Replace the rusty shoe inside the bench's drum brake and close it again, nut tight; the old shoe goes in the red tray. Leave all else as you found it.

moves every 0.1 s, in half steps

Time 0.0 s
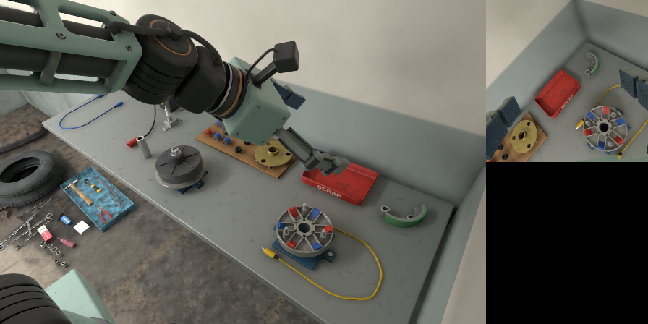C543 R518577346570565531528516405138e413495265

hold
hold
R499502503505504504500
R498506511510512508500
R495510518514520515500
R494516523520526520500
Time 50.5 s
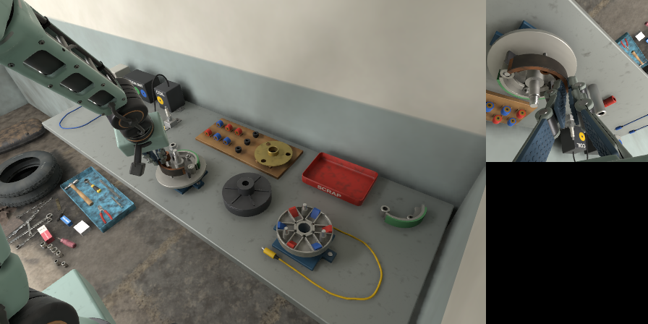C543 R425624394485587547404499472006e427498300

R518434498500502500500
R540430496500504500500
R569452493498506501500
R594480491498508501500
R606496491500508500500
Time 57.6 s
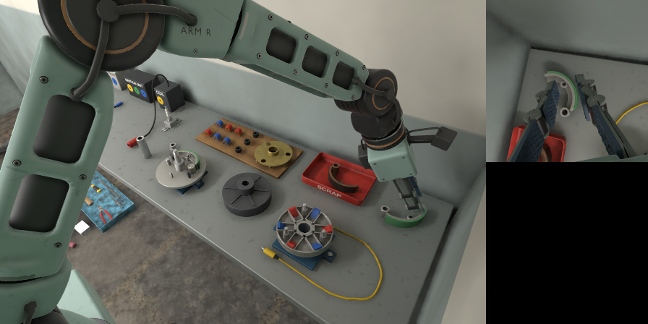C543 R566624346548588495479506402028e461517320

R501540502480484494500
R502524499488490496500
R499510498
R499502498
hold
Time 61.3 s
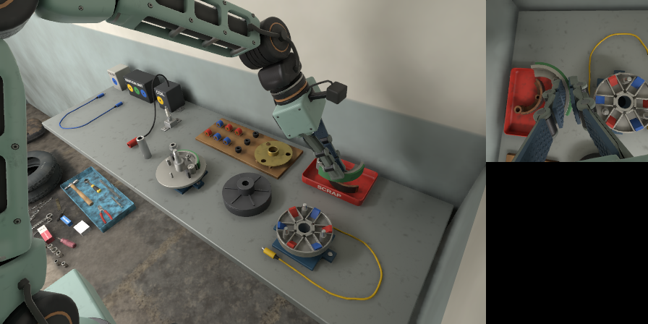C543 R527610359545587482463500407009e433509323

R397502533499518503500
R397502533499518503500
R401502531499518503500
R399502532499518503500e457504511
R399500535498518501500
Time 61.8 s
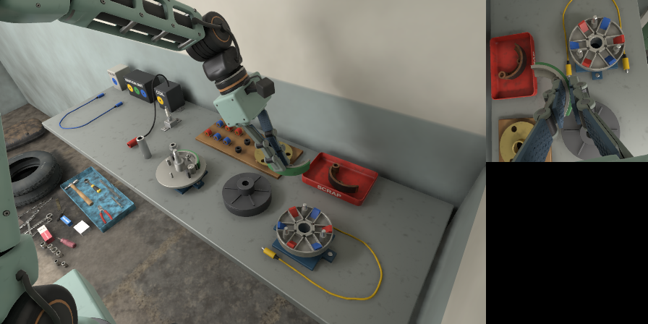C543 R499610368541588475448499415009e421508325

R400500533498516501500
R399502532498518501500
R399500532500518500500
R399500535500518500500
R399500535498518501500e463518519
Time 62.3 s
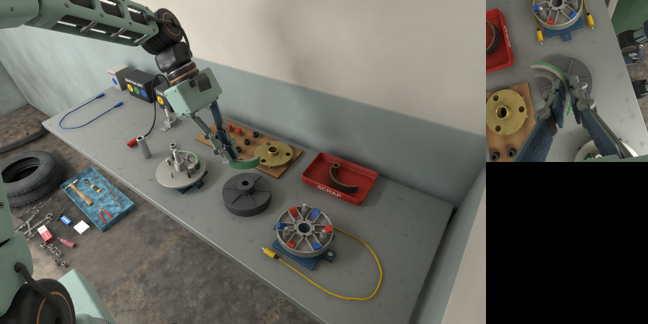C543 R472610377537587468435500424009e411511328

R399500532498518501500e461522521
R399500532498516501500
R399500532497516499500
R400500533497518499500
R400500533499518498500
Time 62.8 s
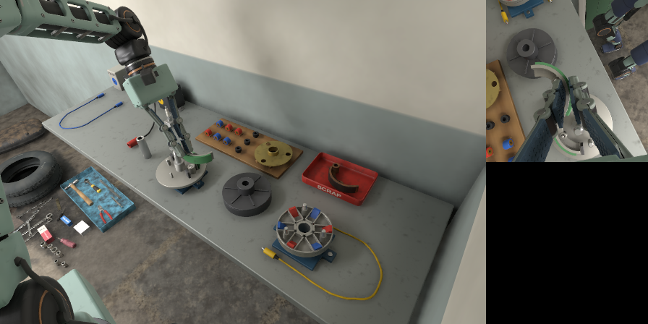C543 R444610386532586460423499436009e401517334

R404504531499516498500
R421528525499514498500
R447552518498510501500e475538528
R475556509
R492546503
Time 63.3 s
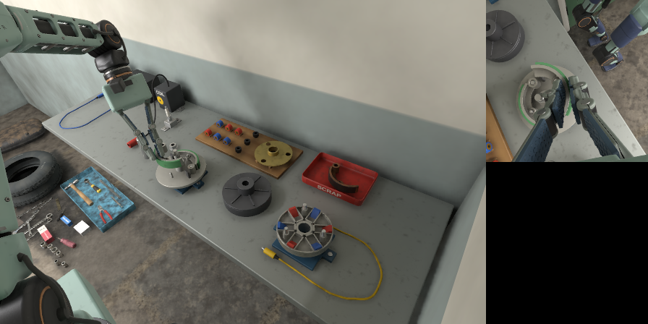C543 R426619392529585456417499444009e395527341

R500528500
hold
hold
hold
hold
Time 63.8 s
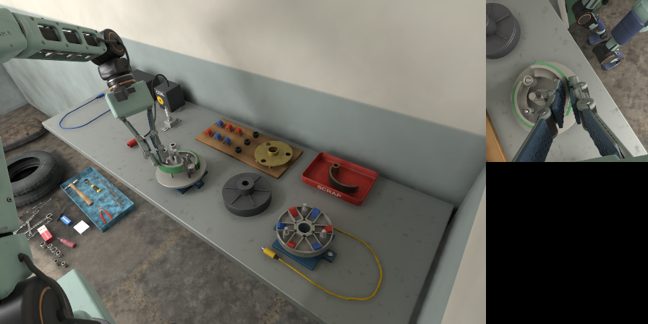C543 R426622392528586456417499444009e394528342

R500504500501502497500
R500506500500504496500
R500510500499504498500
R500512500
R502514499
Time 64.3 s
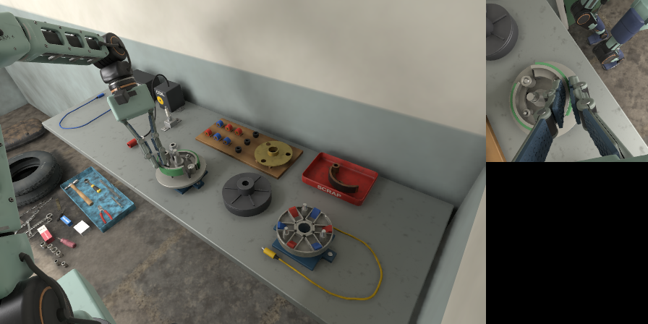C543 R426625392528585456416500446009e394529343

R499514498
R500516500
R500520500
R500520500
R500518500
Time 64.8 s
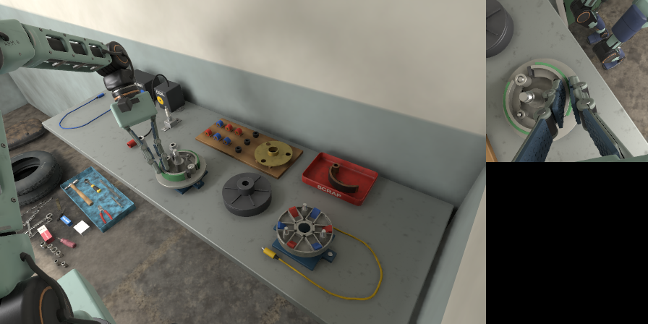C543 R426630392528585455416500446009e394531344

R500510500
R500504500
hold
hold
R500504500500500500512
hold
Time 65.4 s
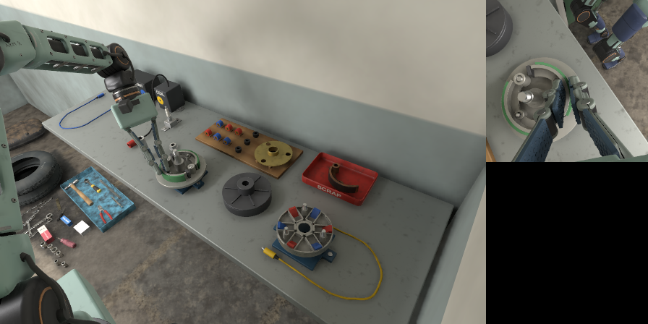C543 R426630392528585456416500446012e394531344

hold
hold
hold
hold
R500486500
R502460499
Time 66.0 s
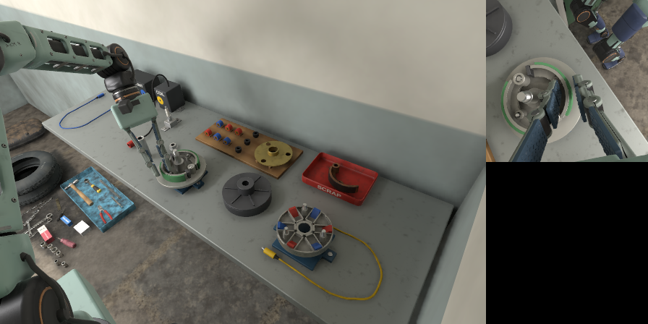C543 R426630392528585455416500446022e394531344

R506438498
R513426494500498500500e505470475
R525436491502488503540
R537462488503474508540
R549484483504466509540
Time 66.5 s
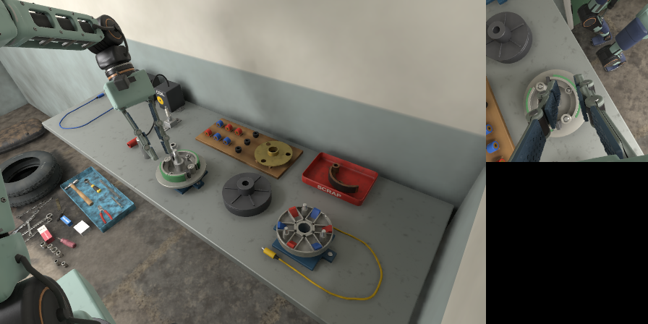C543 R431614390530587460421498438029e397522337

R553496482505464508534
R557498482504464507500
R559500481503464505500
R559502481503462505500
R559500481505462504500
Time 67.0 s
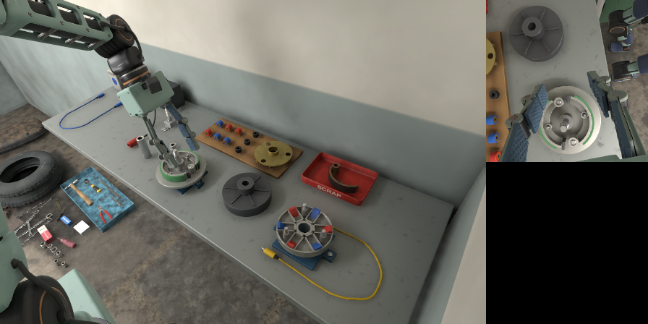C543 R447614385535590474447496415063e404511326

R559498481504462502500
R559500481504462502500
R558500479503462501500
R558500479503464501500e521478463
R557500482502464499500
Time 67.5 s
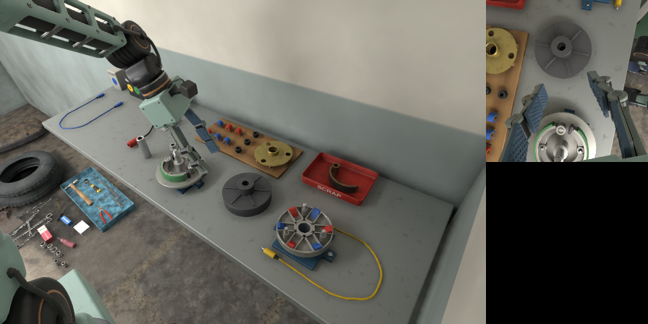C543 R463614379539592490480498402063e412503315

R559498481503464498500
R557502482502462496500
R553506482501462494500
R542516487501464494500
R534526490501462494500
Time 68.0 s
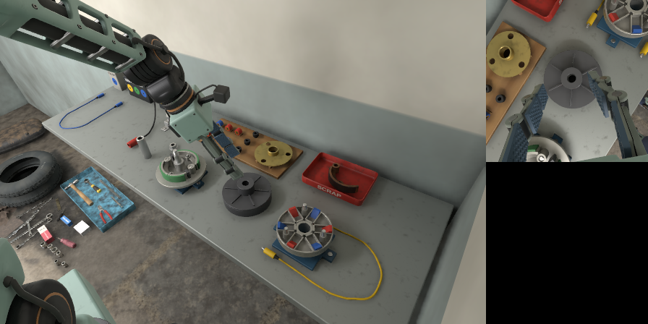C543 R477615375542591506515499401063e418499306

R522534493503466493500
R512540497502470492500
R504532500501478494500
R501516502501488497500
hold
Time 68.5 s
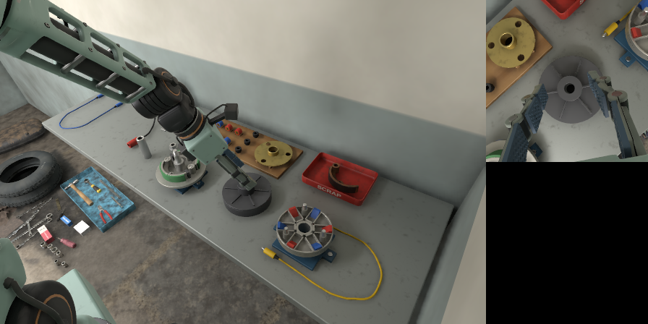C543 R481623374543589517539499408063e419500307

hold
R500514500
R502526499
R502532499
R500526500
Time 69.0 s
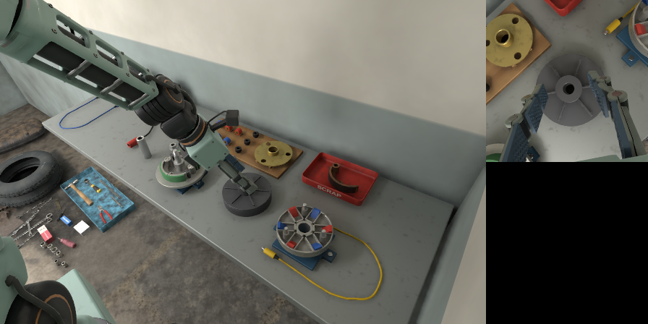C543 R481628374543589517539499408063e418501311

R500526500
R500522500
R500514500
hold
hold
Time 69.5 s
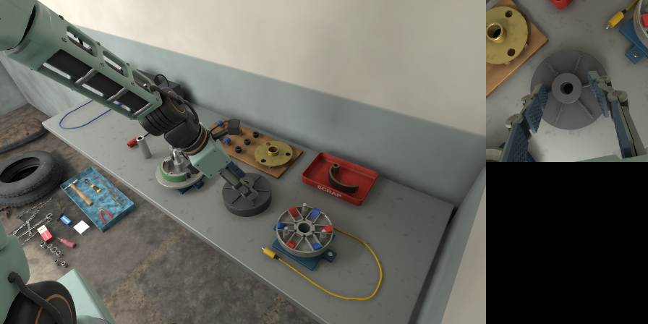C543 R481632374543589517538499408063e418503315

R500500500500500500460
R500500500500500500460
R500500500500500500460
R500500500500500500460
R500500500500500500460
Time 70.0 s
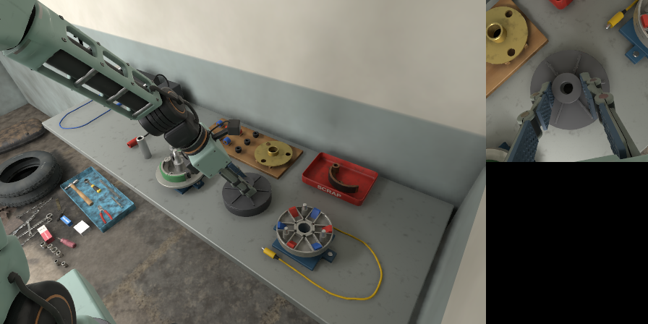C543 R481632374543589517538499408041e418503315

R500500500500500500490
R500500500500500500490
R500500500500500500490
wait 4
R500480500
R500456500
R501424502
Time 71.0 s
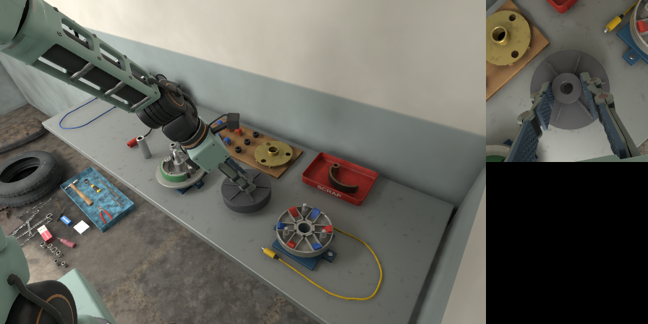C543 R481627374543589516538498408041e419501311

R497400499
R492388503
R484396508502498499500
R464424521500484500500
R440456532501472502500
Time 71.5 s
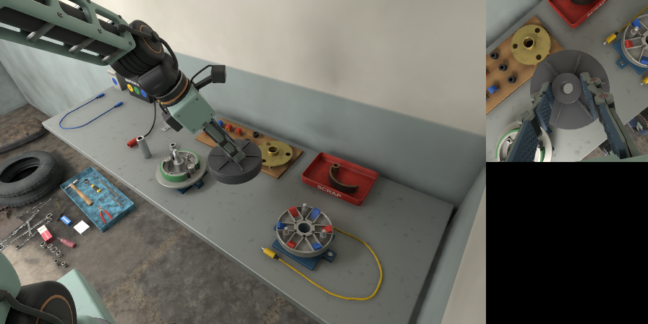C543 R475604377540589519545498411041e421496293

R422480541501464502500
R411490543500462500500
R406494546500462500500
R408494545500462500500
R409492544503462501500
